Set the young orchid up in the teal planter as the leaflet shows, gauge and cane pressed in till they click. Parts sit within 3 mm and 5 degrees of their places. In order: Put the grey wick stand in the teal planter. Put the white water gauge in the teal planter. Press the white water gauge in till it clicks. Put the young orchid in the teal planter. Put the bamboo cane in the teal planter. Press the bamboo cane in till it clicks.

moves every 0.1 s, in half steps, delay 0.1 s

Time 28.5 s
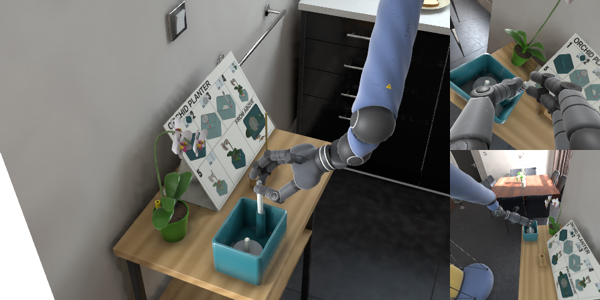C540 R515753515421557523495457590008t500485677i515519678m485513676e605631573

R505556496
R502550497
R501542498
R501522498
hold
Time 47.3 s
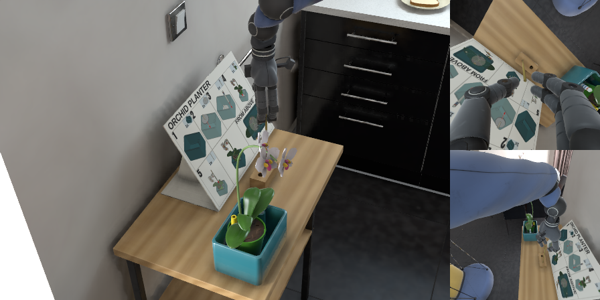C540 R520744578499600497518497402022t500478676i515521678m485522678e624634612

hold
Rt500503501i500494498
Rt500503501i500494498
Rt500503501i500494498
Rt500505500i500495498
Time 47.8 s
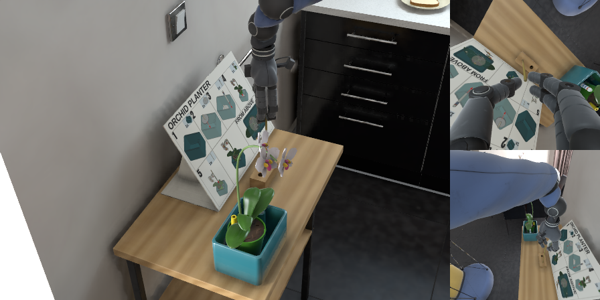C540 R519744578499600497518497402012t500483677i515514676m485520678e624634613

Rt500505499i500495498
Rt500506499i500495499
Rt500504499i500496499
Rt500505499i500496499
Rt500505498i500495498
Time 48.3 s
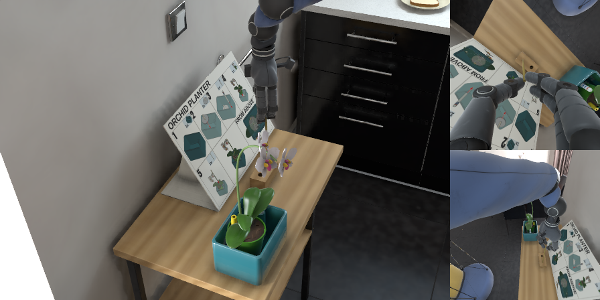C540 R519744578499600497518497402004t500488677i515509675m485520678e624634613

Rt500506497
hold
Rt500505497
hold
R502486497
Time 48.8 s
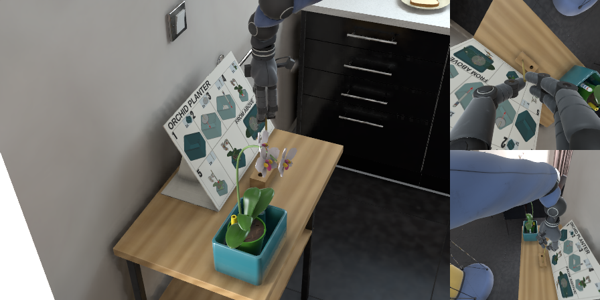C540 R520744578499600497518497402002t500490676i515509675m485520678e624634613

R502464497
R500446496
R502436494
R499430490500504500500
R492428483500510500500e496472466
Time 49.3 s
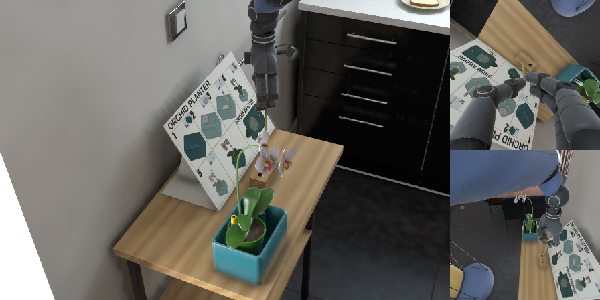C540 R519732577499600497518497402002t500490675i515509675m485520678e625630611

R483432468500516500500e485472453
R473438447502522501500e478464431
R465448432502524501500e469472423
R463452424500522500500e462490423
R462462426500520500500e459500426
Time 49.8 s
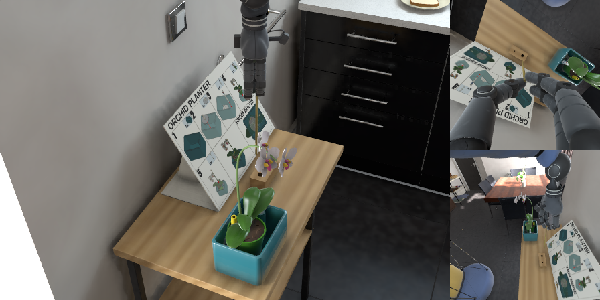C540 R512715565497600497499497400002t500490675i515509675m485520678e623620597

R461468425499520502500e465492418
R462468418499522502500e465492413
R465468418501520503500e463504417
R464472415501520503500e464506412
R464478415499520502500e468504406
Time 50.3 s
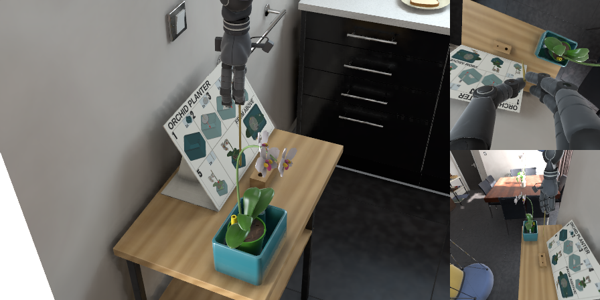C540 R501707543496600497480497402002t500490675i515509675m485520678e614617575

R466478416499520502500e465512406
R467478415499522502500e465522406
R470482414499522502500e472516403
R474484412501522503500e477518402
R480486409501524503500e477526409
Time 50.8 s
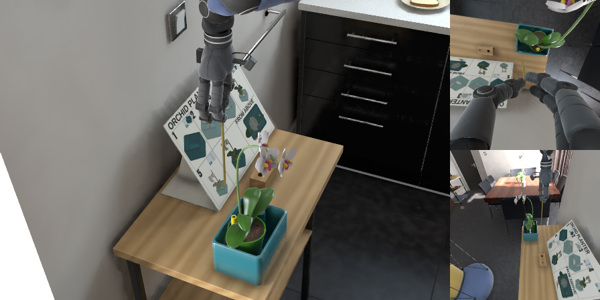C540 R491702520495600498460496409002t500490675i515509675m485520678e607618549

R490494408499526502500e485522424
R508502417499524502500e493508455
R531510437501518503500e501500503
R544514457499512502500e504496534
R541512477
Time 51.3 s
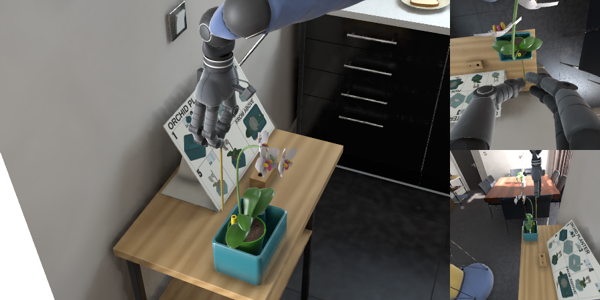C540 R492703499493600499442495419002t500490675i515509675m485520678e606619536

R528506487
R513502491
hold
hold
hold
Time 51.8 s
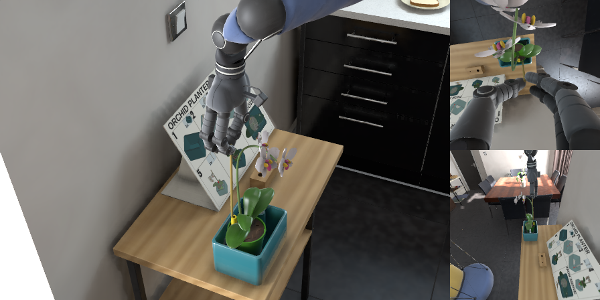C540 R497704497493600498441495420002t500490675i515509675m485520678e607617541

hold
hold
R504498498
hold
R504498498
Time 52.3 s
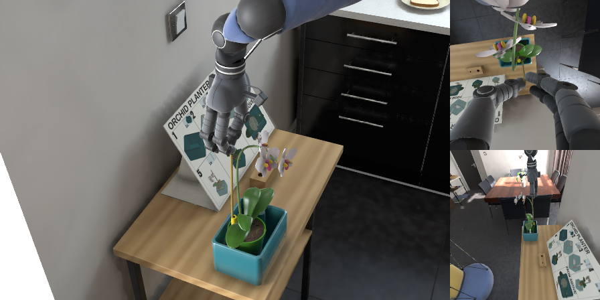C540 R497704497493600498441495420002t500490675i515509675m485520678e607617542

hold
hold
R500502512499500497500
R496508524498500496500
R496512521498500496500
R499512513
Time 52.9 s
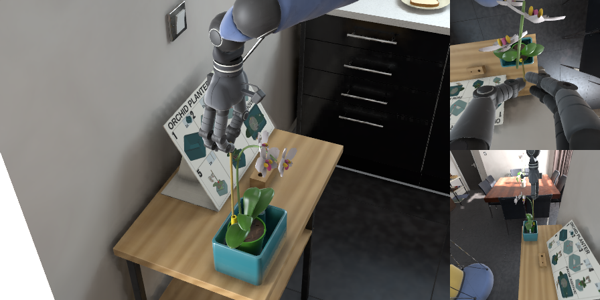C540 R496706500495600497441495420002t500490675i515509675m485520678e606619543

R501506506
hold
R504498498
hold
hold
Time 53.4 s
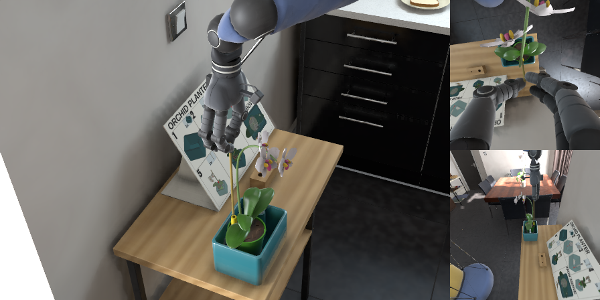C540 R496708502496600497441495420002t500490675i515509675m485520678e606620544

hold
R502498497
hold
R502498497
hold
R502498497
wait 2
R505500496
R505504496
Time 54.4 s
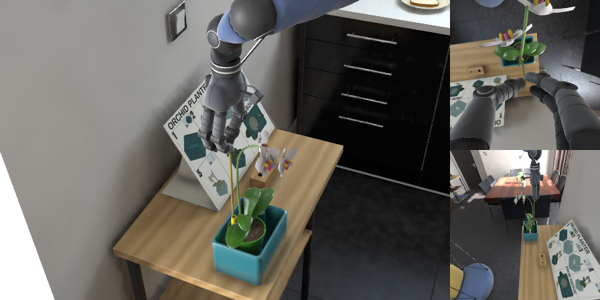C540 R496708502496600497441495420002t500490675i515509675m485520678e606620544

R504508498
R504508498
hold
hold
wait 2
R501502498
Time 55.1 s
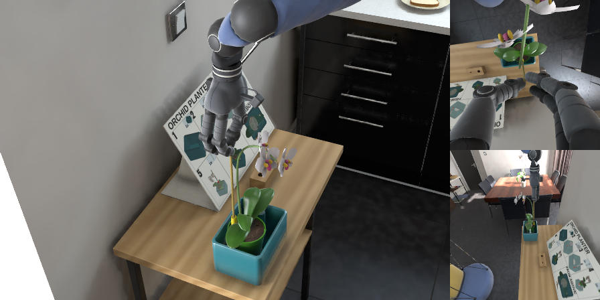C540 R496710502496600497441495420002t500490675i515509675m485520678e605620545

R501504498
R504504498
hold
hold
R502496497
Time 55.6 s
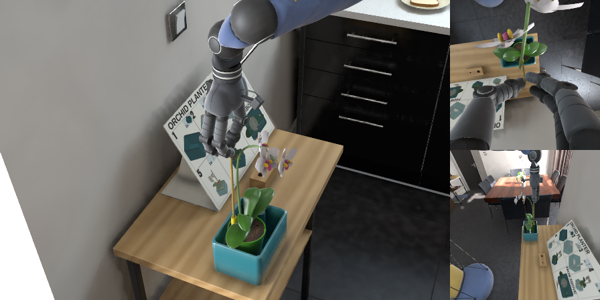C540 R496711502496600497441495420002t500490675i515509675m485520678e605621546

hold
hold
R502508497
R502518497
R503522499
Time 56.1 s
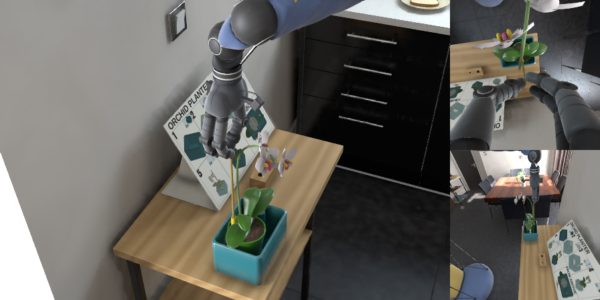C540 R496712502496600497441495420002t500490675i515509675m485520678e605621546

R504518498
R502510497
hold
hold
hold
R504498498t500500501i500497499
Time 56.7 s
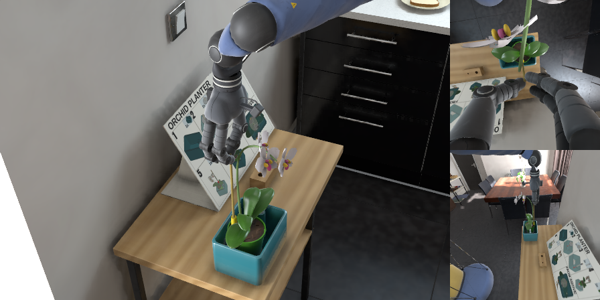C540 R496716502496600497441495420002t500490675i515509675m485520678e604623548

Rt500499500i500499500
Rt500499500i500502500m500502500
Rt500498499i500503500m500503500
Ri500503500m500502500
Rm500498500
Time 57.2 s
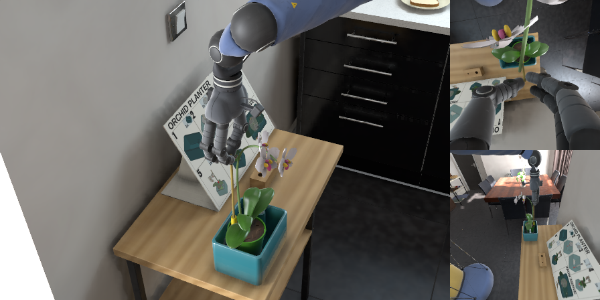C540 R496716502496600497441495420006t500488676i515511675m485522678e604623548

Rt500495500i500502501m500496500
R502494497t500494501i500504502
R502478497i500505502
R502464497t500497501i500504502
R502462489i500503501
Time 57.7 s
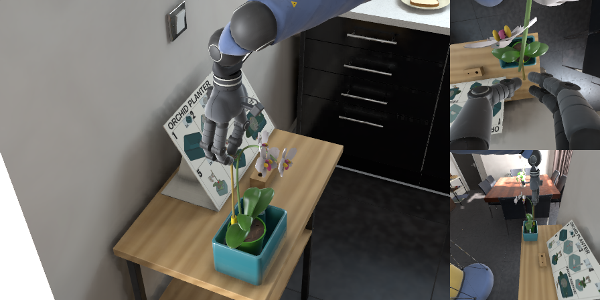C540 R496714502496600497441495420013t500482676i515515677m485519678e604623547

R500470481i500502501
R497486475e494504458
R498498473
R500500481
hold
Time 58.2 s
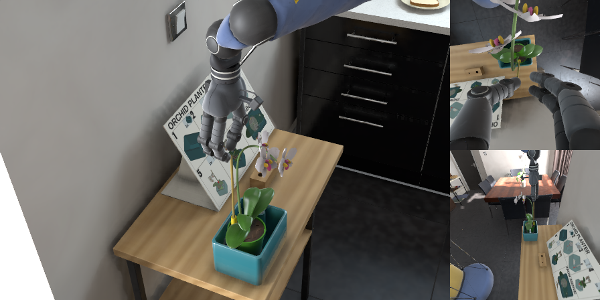C540 R496708497496600497441495420016t500480677i515518678m485519678e605621540

hold
hold
hold
R503506495
R503514495
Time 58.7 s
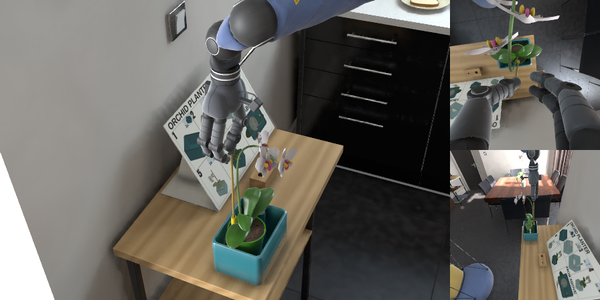C540 R496708497496600497441495420016t500480677i515518678m485519678e605621540

R502516497
R503512499
R504514498
R502518497t500497501
R500522496t500495502
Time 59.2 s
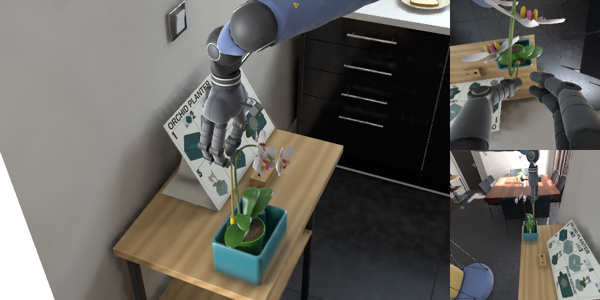C540 R496711496496600497441495420012t500484675i515518678m485519678e604622541

R499526497t500492503
Rt500490505
R502522497t500487507
Rt500484508
Rt500482508
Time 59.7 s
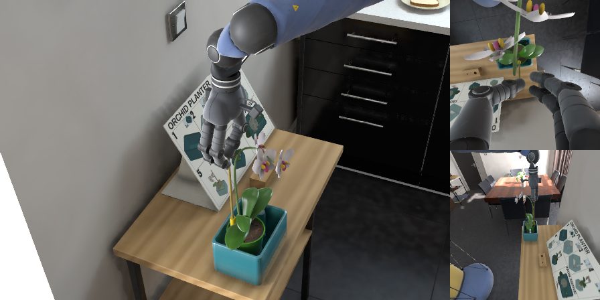C540 R496712497495600498440495420007t500489672i515518678m485519678e603623541

Rt500481508
Rt500480508
Rt500479508
Rt500480508
Rt500480507
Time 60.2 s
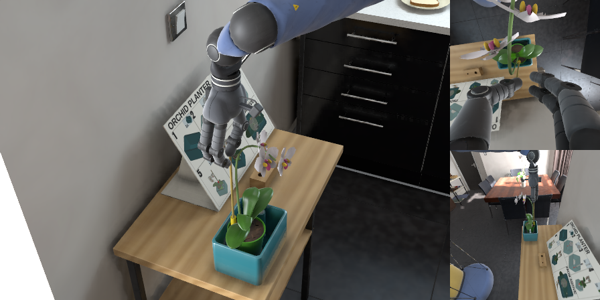C540 R496712497495600498440496420013t500483675i515518678m485519678e603623540

Rt500481507
Rt500481506
R503520495
R503506495
R502494497
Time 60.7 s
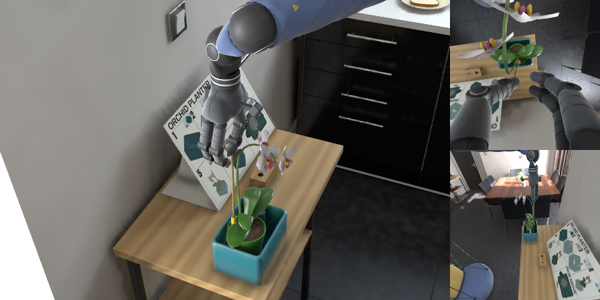C540 R496711496496600498441496420020t500476678i515518678m485519678e604623539

R502484497t500490503
R505470496t500498501
R505456496t500509498e509480482
R505464496t500514496e508484477
Rt500512496
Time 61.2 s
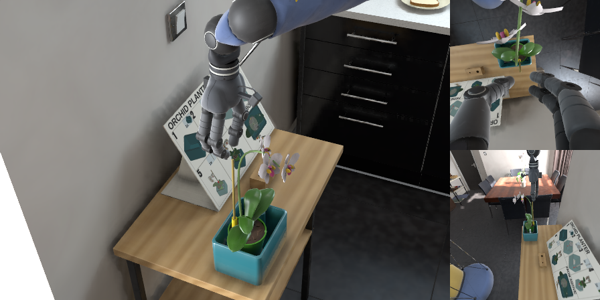C540 R495704496496600497441495420026t500470680i515518678m485519678e606619537

Rt500507497
hold
hold
Rt500501500
R507496497
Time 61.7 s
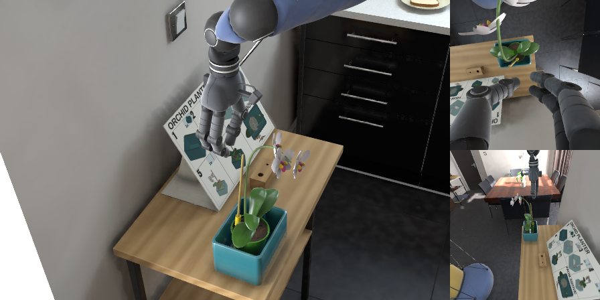C540 R495704496496600497441495420017t500479677i515518678m485519678e607618537

hold
hold
hold
hold
R503482514t500496500i500504500m500504500
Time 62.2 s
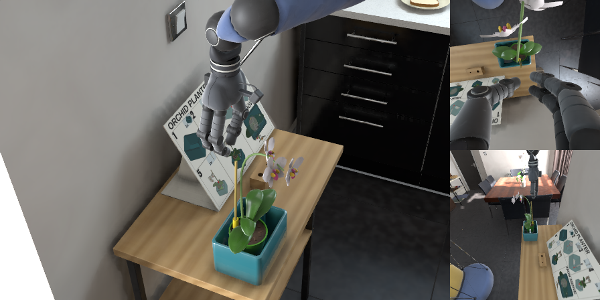C540 R496703496496600497441495420016t500480677i515518678m485519678e607618537

R500466533t500488500i500513500m500512500
R500454548t500480500i500520500m500520500
R499448554t500483500i500518500m500518500
R499448554e512480482
R499454549e512480477
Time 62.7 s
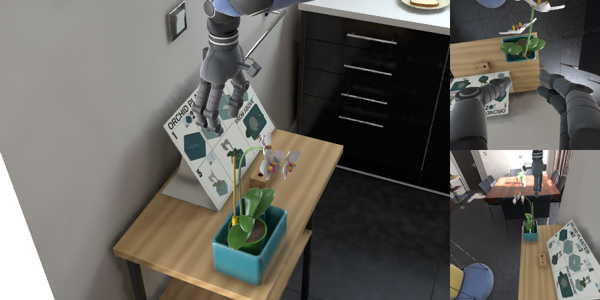C540 R495693508495600497441494420055t500460677i515538678m485538678e609614539

R501460539
R501474524
R501486513
hold
hold
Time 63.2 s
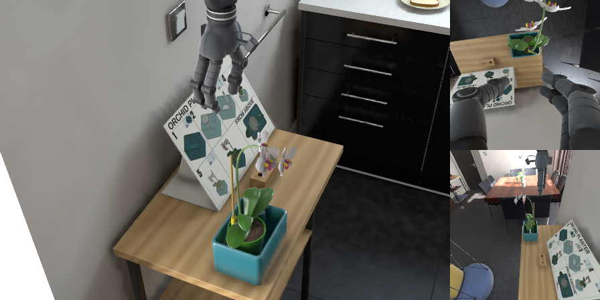C540 R494686516496600497441495420060t500458677i515540678m485541678e613609537

hold
hold
hold
hold
hold
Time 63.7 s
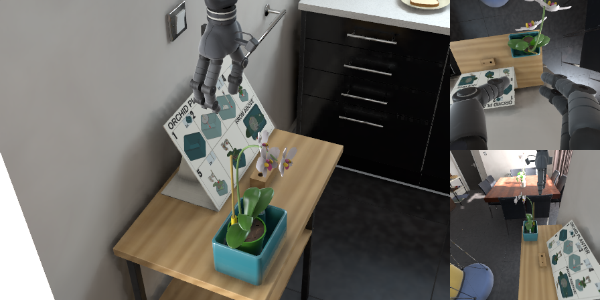C540 R495686516496600497440495420060t500458677i515540678m485541678e613609537

hold
hold
hold
hold
hold
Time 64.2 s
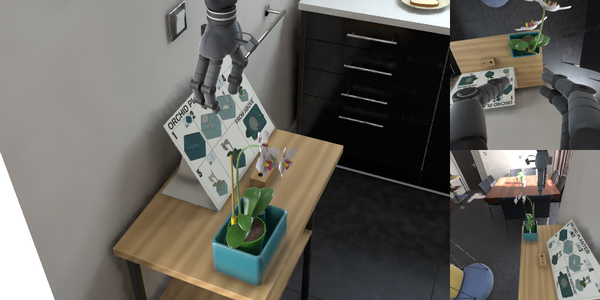C540 R494686516496600497440495420060t500458677i515540678m485541678e613609537

done
